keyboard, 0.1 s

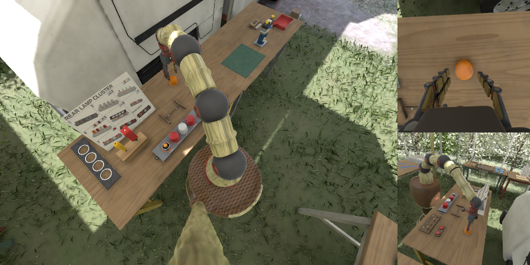R -200 804 815, 0 100 0, 64 0 77, 74. Base. Camera 897, 0 92 39, 100 0 0

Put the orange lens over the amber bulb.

> a1 f9 w1
